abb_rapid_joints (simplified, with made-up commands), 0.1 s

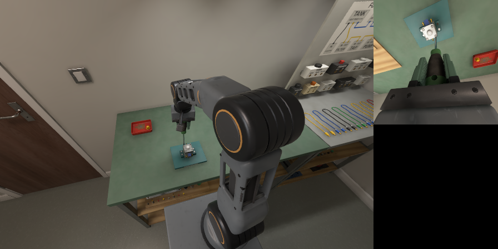R joints -7 8 111 0 61 -164, 446 46 237, 0 0 -100, 16 99 0, 32. Torso joints 567. Base. Head -15 47. Camera 16 146 715, 66 -18 -73, -26 -97 0
MoveAbsJ [-6.9,7.6,111.4,-0.2,61.0,-163.7], v10, fine, tool0;
g_MoveTo 31.9;
Set_torso [567.0];
Set_base [0.0,0.0,0.0];
Set_head [-15.0,47.0];

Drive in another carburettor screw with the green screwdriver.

MoveAbsJ [-6.8,8.1,111.5,0.0,61.0,-163.8], v20, fine, tool0;
g_MoveTo 23.8;
